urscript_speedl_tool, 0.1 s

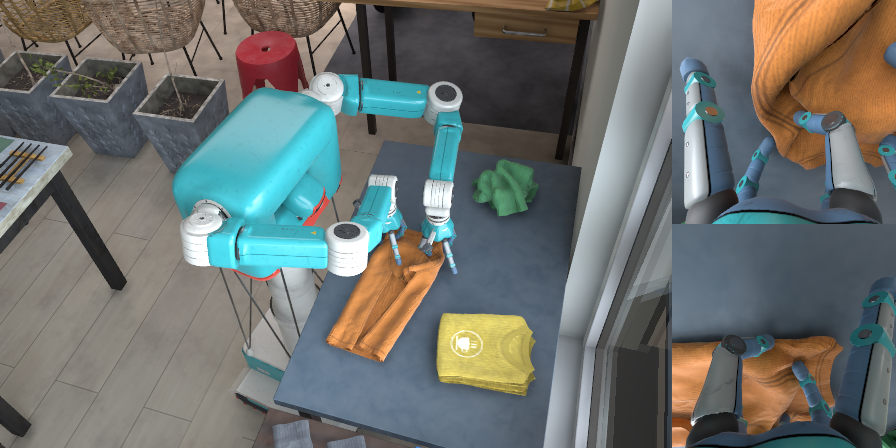R -9 1350 1149, 2 100 6, 97 -4 25, 32, tips 0 -23 123, 96 0 108, 0 23 123, -92 0 112. L 120 1350 1097, -1 100 -1, -92 -1 -38, 33, tips 0 23 123, 92 0 112, 0 -23 123, -92 0 112. Base. Camera 1369, -9 74 67, 99 12 0

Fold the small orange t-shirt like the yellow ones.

speedl(in_tool([0.004, 0.001, 0.008, 0.00, 0.00, 0.00]), a=5) # right
rq_move(190) # right
set_thumb([0.000, 0.000, 0.000]) # right
set_index([0.000, 0.000, 0.000]) # right
set_middle([0.000, 0.000, 0.000]) # right
set_ring([0.000, 0.000, 0.000]) # right
speedl(in_tool([0.000, 0.001, 0.015, 0.00, 0.00, 0.00]), a=5) # left
rq_move(189) # left
set_thumb([0.000, 0.000, 0.000]) # left
set_index([0.000, 0.000, 0.000]) # left
set_middle([0.000, 0.000, 0.000]) # left
set_ring([0.000, 0.000, 0.000]) # left
set_base([0.000, 0.000, 0.00])
